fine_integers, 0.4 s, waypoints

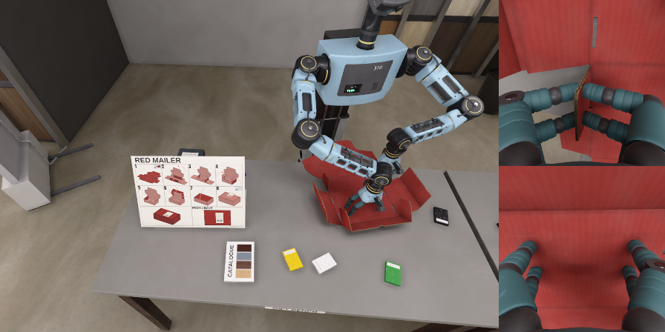R 481 -49 15, 0 0 -100, 0 -100 0, 107, tips 19 -61 131, 19 62 131, -19 62 131, -19 -61 131. L 346 96 42, 0 7 -100, 0 -100 -7, 0, tips 19 6 108, 19 -7 108, -19 -7 108, -19 7 108. Base. Camera 1011 -606 986, -65 10 -75, 16 99 -1
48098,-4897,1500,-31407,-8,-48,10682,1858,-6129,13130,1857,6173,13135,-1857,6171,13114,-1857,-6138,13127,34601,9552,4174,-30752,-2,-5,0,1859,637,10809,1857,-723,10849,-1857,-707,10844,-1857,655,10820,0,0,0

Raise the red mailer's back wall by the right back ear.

48076,-4990,592,-31433,-14,-3,9207,1948,-5958,13198,1857,5729,13290,-1857,5676,13290,-1857,-5995,13205,34708,9581,4240,-30746,0,-1,29,1858,133,10890,1857,135,10430,-1857,1066,8999,-1857,-1143,8984,-1,-3,-1
